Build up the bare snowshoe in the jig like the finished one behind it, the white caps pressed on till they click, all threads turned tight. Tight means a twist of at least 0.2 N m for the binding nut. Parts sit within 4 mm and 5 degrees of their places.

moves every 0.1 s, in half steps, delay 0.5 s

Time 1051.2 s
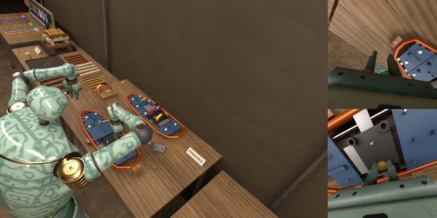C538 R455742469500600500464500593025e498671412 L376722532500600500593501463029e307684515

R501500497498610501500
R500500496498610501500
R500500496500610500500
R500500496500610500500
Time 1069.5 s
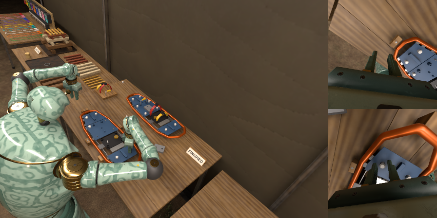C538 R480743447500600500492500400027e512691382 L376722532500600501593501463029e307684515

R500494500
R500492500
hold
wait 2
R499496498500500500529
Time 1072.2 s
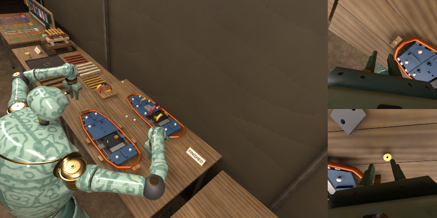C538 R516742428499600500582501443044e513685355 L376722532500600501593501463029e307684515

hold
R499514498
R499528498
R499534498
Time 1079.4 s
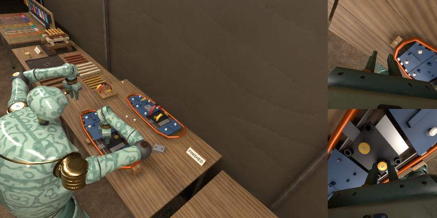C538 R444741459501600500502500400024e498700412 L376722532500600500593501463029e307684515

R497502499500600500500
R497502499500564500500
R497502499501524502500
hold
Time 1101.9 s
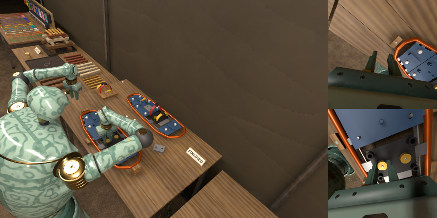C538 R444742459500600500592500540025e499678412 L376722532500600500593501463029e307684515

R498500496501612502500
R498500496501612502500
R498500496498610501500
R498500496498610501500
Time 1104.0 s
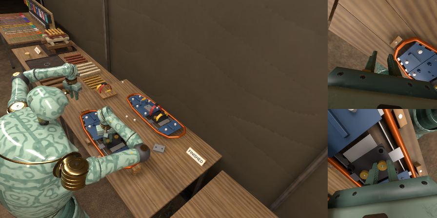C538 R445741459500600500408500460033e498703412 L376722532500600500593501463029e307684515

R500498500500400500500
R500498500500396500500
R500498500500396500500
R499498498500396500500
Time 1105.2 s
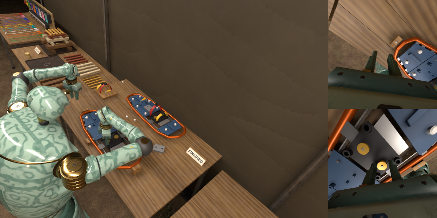C538 R444742459501600500539500408034e500688412 L376722532500600501593501463029e307683515

R500500500500396500500
R500498500502394499500e498482501
R500498500502396499500
R497498499500396500500
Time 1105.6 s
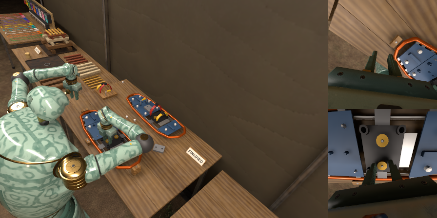C538 R445742459500600500592500460034e500682412 L376722532500600501593501463029e307683515

R499498498500396500500
R499498498500394500500
R500498500500396500500
R500500500500402500500
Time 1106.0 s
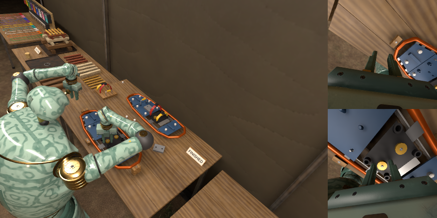C538 R445742459500600500594500535034e499678412 L376722532500600501593501463029e307684515

R500500500500438500500
hold
hold
R499498498
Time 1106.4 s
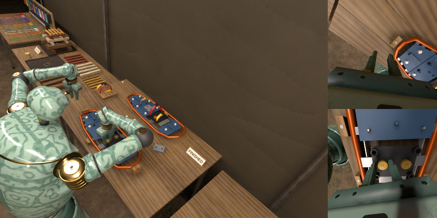C538 R445742459500600500543500590034e498673412 L376722532500600501593501463029e307684515

R499498498500500500467
hold
hold
hold
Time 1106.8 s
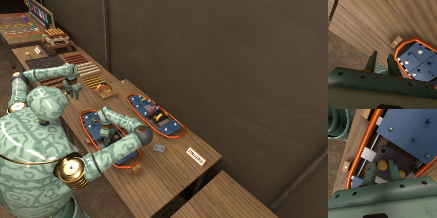C538 R445742459500600500507500600034e498672412 L376722532500600501593501463029e307684515

R499500498500508500500
R499500498500542500500
R499500498500578500500
R499500498500596500500
R499500498500598500500
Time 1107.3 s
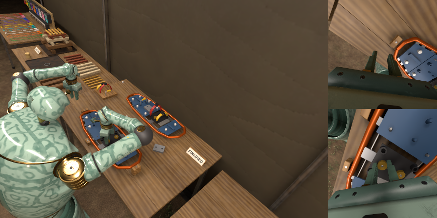C538 R444742459500600500507500600025e498672412 L376722532500600501593501463029e307684515

R499500498500600500500
R499500498500600500500
R499500498500600500500
R499500498500600500500
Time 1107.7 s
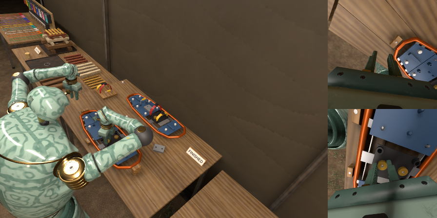C538 R444742459500600500544500590025e499674412 L376722532500600500593501463029e307684515

R499500498501600502500
R499500498501600502500
R499500498500600500500
R499500498498598501500e502532499
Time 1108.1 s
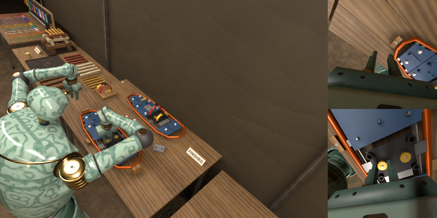C538 R444742459500600500592500538025e499678412 L376722532500600500593501463029e307684515

R499500498498600501500
R499500498500600500500
R499500498500600500500
R501500497500594500500
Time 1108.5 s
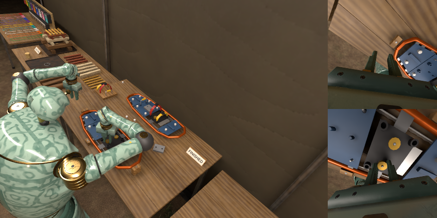C538 R445742459500600501594500466025e500683412 L376722532500600501593501463029e307684515

R501500497500562500500
hold
R499502498500506500500
hold
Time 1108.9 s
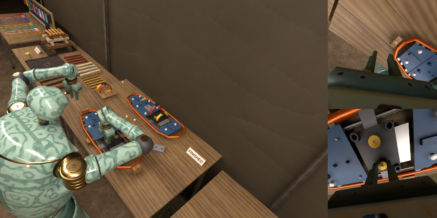C538 R444742459500600500549500413024e500689412 L376722532500600500593501463029e307684515

hold
R499502498500524500500
R501502497500546500500
R501500497498536501500
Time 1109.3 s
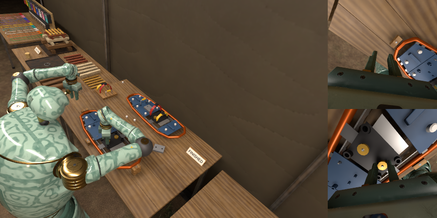C538 R444742459500600500515500401025e500692412 L376722532500600500593501463029e307684515

hold
R499500498
hold
R499500498500500500510
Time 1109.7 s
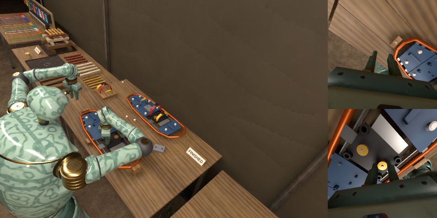C538 R444742459500600501503501400025e500693412 L376722532500600500593501463029e307684515

R499500498500500500508
hold
hold
R499496498
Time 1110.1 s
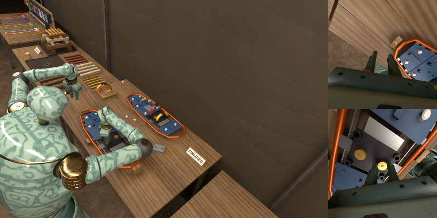C538 R445742459500600500492500400025e500693412 L376722532500600501593501463029e307684515

R502480499
R511464500
R537464500500502500500
R563476500499504498500
R586486499500504500500
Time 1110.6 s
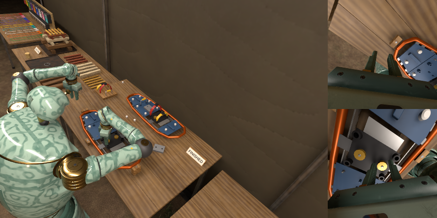C538 R445742459500600500492500400033e500693412 L376722532500600501593501463029e307684515

R598496501500506500500
R604500501
R602502502499506498500
R602502502502506499500
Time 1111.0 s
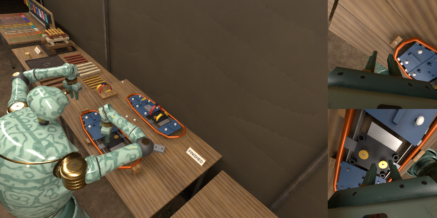C538 R450736459500600500491500400033e503689408 L376722532500600500593501463029e307684515

R604506501502506499500
R604506501499506498500
R602508502499506498500
R600514502
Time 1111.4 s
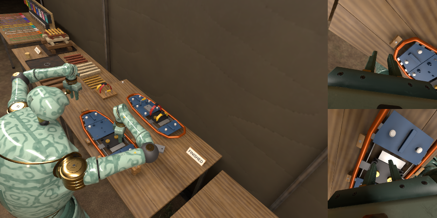C538 R470735460500600500488500401033e508687397 L376722532500600501593501463029e307684515

R600520500501506497500
R600524500501506497500
R596526502500506500500
R576522501500504500500
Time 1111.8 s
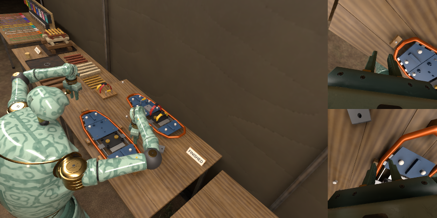C538 R492736461500600500484500401033e510686390 L376722532500600501593501463029e307684515

R555516501
R529508501501502497500
hold
hold
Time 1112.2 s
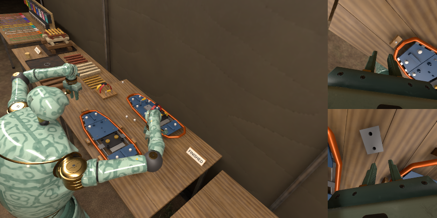C538 R514741461500600500480500402033e511687389 L376722532500600501593501463029e307684515

hold
hold
hold
R500506500500500500535
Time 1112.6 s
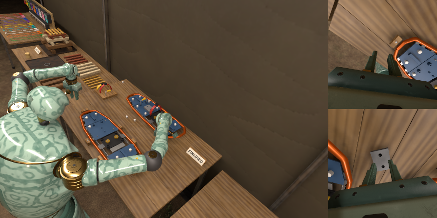C538 R524744462500600500478500403033e510688390 L376722532500600501593501463029e307684515

R498512501
R498516501
R498518501
R498526501
R500528500
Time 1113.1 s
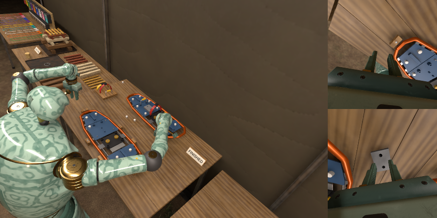C538 R524744462500600500478500403038e510688390 L376722532500600501593501463029e307684515

R499518498
hold
hold
hold
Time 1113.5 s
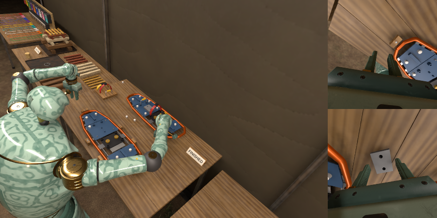C538 R524748462500600500478500403068e510691391 L376722532500600501593501463029e307684515

R500500500500500500460
R500500500500500500460
R500498500500500500460
R499498498500500500490
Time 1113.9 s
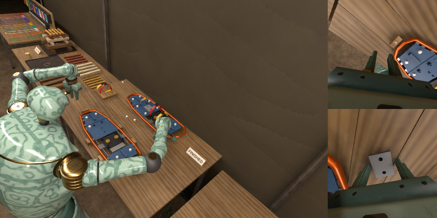C538 R523751462500600500478500403068e510692391 L376722532500600501593501463029e307684515

R499496498500500500490
R496478500500500500490
R490458502
R466448507500506500500
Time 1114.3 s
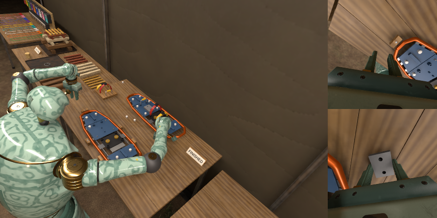C538 R524751462500600500478500403051e510692391 L376722532500600501593501463029e307684515

R441448515500512500500
R416454521500516500500
R402458525500518500500
R396462525500520500500
R394462526501520502500
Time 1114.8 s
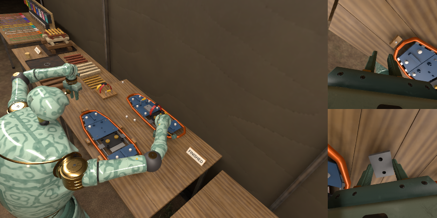C538 R521744463500600500476500403051e510689391 L376722532500600501593501463029e307684515

R392472527501520502500
R390484527498520501500
R388490528498520501500
R388492528501520502500
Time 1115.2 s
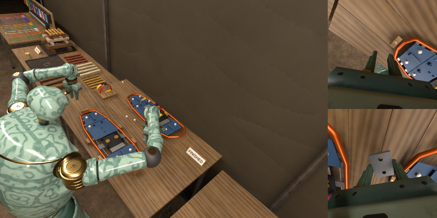C538 R501735468501600500464501407051e509685395 L376722532500600500593501463029e307684515

R388494528501520502500
R390496527500522500500
R390498527500522500500e450518563
R388500528501520502500
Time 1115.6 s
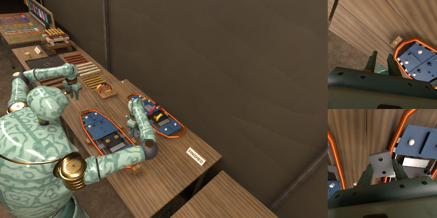C538 R478731473501600499450500413051e504685406 L376722532499600501593501463029e307684515

R392508527501520502500
R398514526502520499500
R427526517502514499500
R458534508
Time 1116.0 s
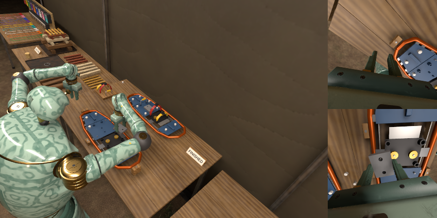C538 R455730479501600500437500422051e494687419 L376722532499600501593501463029e307684515

R484526504501502502500
R494510502
hold
R499500498
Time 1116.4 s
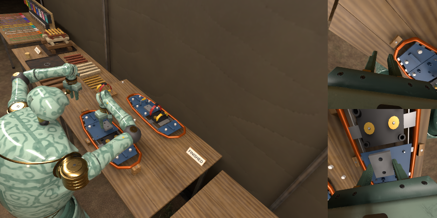C538 R434734484501600500427501431051e482691431 L376722532500600501593501463029e307684515

R501500497
hold
hold
R499506498
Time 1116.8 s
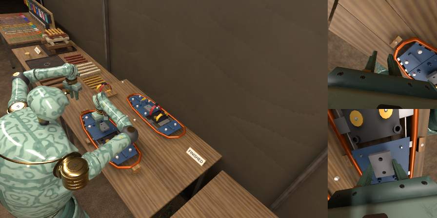C538 R432737485500600500427500432051e480693431 L376722532500600501593501463029e307684515

R499514498498502501500
R500518500
R500516500
R499516498
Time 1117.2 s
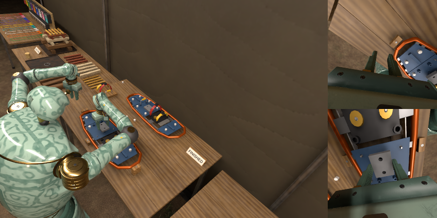C538 R432737484500600500427500432051e480694431 L376722532500600500593501463029e307684515

R499514498
hold
hold
R499500498499500498515
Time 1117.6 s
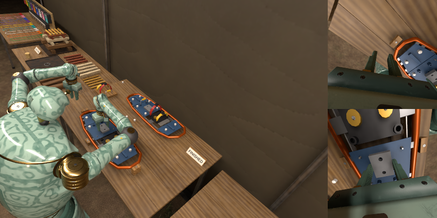C538 R432741485500600499426499433051e480696431 L376722532500600500593501463029e307684515

hold
hold
hold
R500496500
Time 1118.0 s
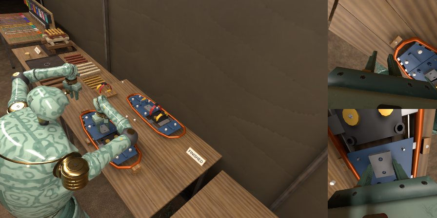C538 R432743484500600499426500433051e480697431 L376722532500600501593501463029e307684515

R500484500
R499468498
R499458498
R500460500
R500474500
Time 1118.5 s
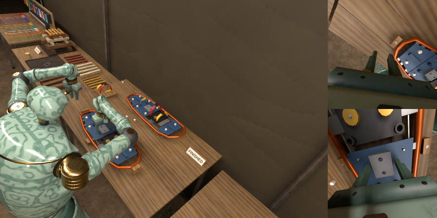C538 R432743484501600499426500433066e480697431 L376722532500600501593501463029e307684515

hold
hold
R499500498
hold
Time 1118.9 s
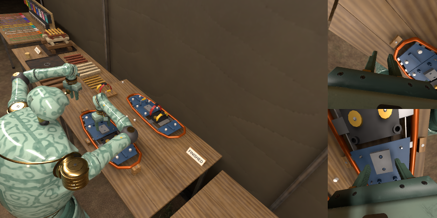C538 R432736484501600499426500433066e480692432 L376722532500600501593501463029e307684515

B500504496
B500510490
B500517482
B500524475
B500530468
